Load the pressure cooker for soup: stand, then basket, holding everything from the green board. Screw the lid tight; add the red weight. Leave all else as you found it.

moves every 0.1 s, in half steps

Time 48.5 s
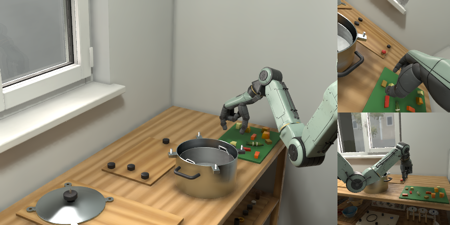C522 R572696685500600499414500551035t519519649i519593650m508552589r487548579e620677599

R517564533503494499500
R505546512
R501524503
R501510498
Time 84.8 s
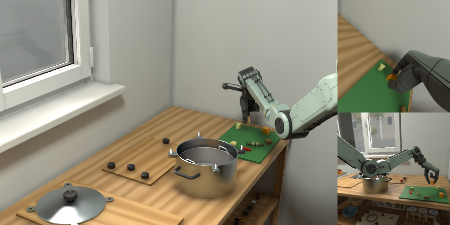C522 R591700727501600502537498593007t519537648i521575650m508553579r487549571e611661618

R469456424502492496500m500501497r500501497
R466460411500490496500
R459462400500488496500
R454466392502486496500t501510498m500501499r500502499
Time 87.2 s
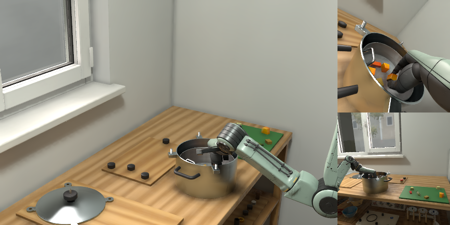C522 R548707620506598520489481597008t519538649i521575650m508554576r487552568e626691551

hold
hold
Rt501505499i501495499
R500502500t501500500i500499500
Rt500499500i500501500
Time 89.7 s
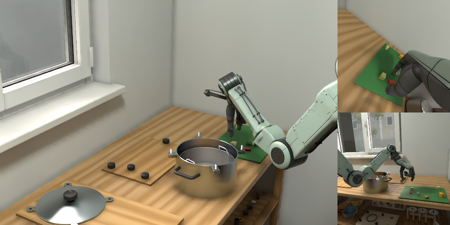C522 R575699689501600499554500584033t519520649i519592650m508553589r487548580e604675595

R506544523
R499524506502502501500
R500508500
hold
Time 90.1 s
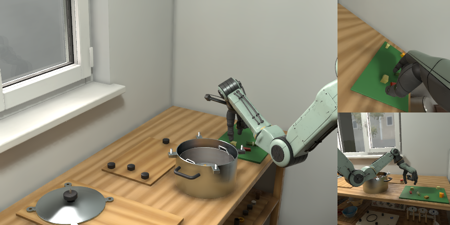C522 R575705692500600499557501582033t519520649i519592650m508553589r487548580e604675596

hold
R500524513502492501500t500503500i500497500
R502546523502486501500t500506500i500494500
R503552520500486500500i500494500
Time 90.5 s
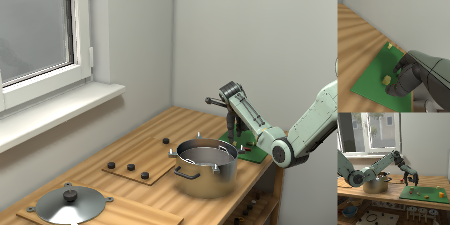C522 R576710695500600500553500585030t519523649i519590650m508553589r487548580e605676596

R502546510500488500500t500505500i501494500
R501530503t500505500i501494500
R500512500t500505500i501494500
Rt500505500i500494500
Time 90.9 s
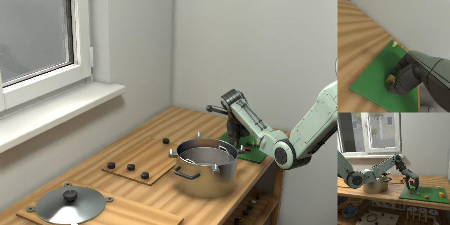C522 R576716697500600500548500588020t520529649i520582650m508553589r487548580e607677595

R501502498t500506500i500494500
Rt500506500i501494500
Rt500506500i501494500
Rt500502499i500497499
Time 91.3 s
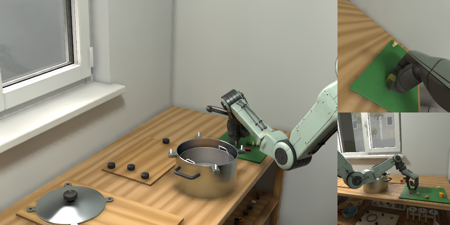C522 R576716696500600500548500588012t520534650i521577651m508553589r487548580e607677594

Rt500506498i500494498m500500499r500500498
Rt500509497i501490497m500499496r500500496
Rt501511497i502490497
Rt501511497i502489497m500500496r500500496
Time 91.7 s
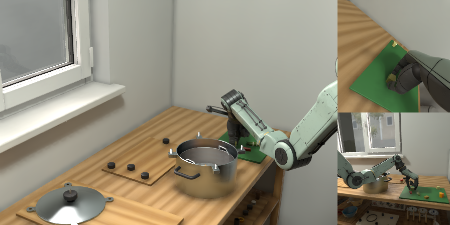C522 R576717696500600500548500588010t520535649i521576650m508552586r487548576e607677594

Rm500500496r500500497
R500496500m500500496r500500497
R498476499500498500500m500500496r500501497
R497452496
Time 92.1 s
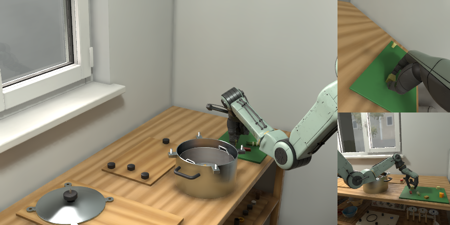C522 R576713696500600500547500588010t520535649i521576650m508552581r487549572e607677595

R489428486501496503500m500500496r500501497
R480410472503494504500
R468406452503492504500m500500497r500501497
R457414435502490505500m500501498
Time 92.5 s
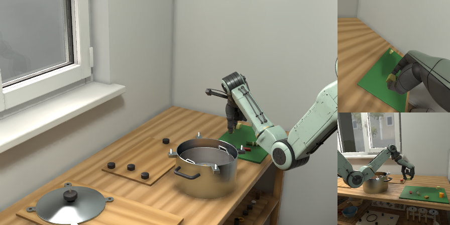C522 R570694688497600502543499590010t520535648i521576650m508552577r487550569e605676594

R447430419502488505500
R442444410502488505500m500501499r500502499
R438456406502488505500
R435466402501488507500
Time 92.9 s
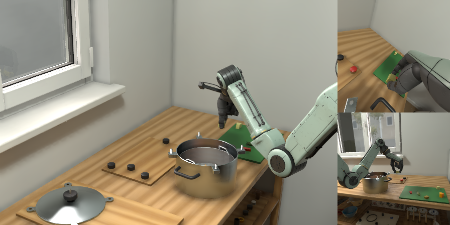C522 R557682669492600505535498594011t520535648i521576650m508554576r487552568e601678587

R433476399501486507500
R433484399501486507500
R433494399501488507500
R433506401501488507500
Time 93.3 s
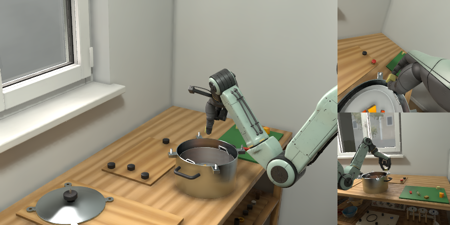C522 R542679647486599506526498597011t520535648i521576650m508554576r487552568e598681576

R437522408501488507500
R444538416499490506500
R456556433500490504500
R466572452500492504500
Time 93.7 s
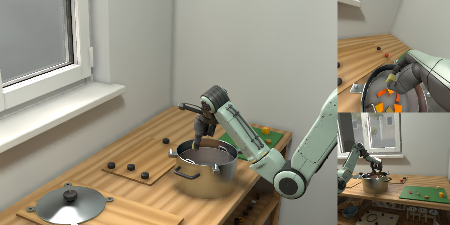C522 R531689630482598506518497598011t520535648i521576650m508554576r487552568e601685566

R480584469500494504500
R492586485500496504500t502511497
R498566495
R500540500
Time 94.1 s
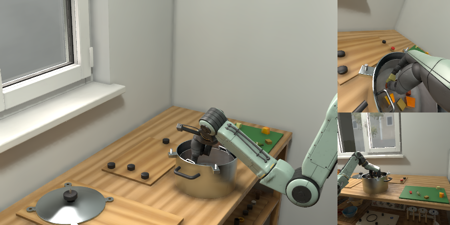C522 R529705627480598506516498599011t520535648i521576650m508554576r487552568e609688560

R500520500
hold
hold
hold
Rt501505499i501495499
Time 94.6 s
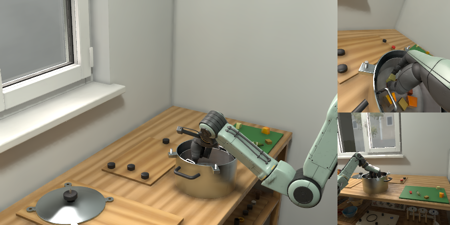C522 R529706627480598506516498599011t520535648i521576650m508554576r487552568e610688560

R500502500t499500500i500499500
Rt500499500i500501500
hold
R500498500t500499500i500501500
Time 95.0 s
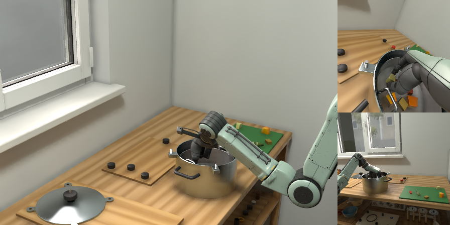C522 R529706627480598506516498599014t520533649i521578650m508554576r487552568e610688559

R500494500i500501500
R500476500t500495500i499505500m500500501r500500501
R502454501500498500500t500492500i499509500m500499506r500498505
R507428508499496497500t500489500i499511500m500500507r500499506
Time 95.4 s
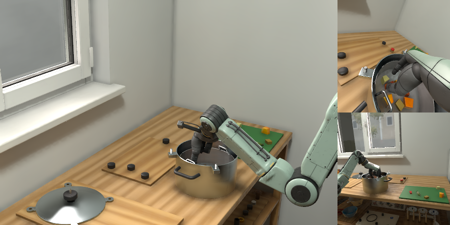C522 R529699627480598505515498599023t520527649i520584650m508553580r487551571e609688560

R516412517499496497500t499493500m500500507r500499506
R535420533499494497500m499500507r500499506
R555438550498492495500m499499506r500498505
R574460567498490495500r500498504
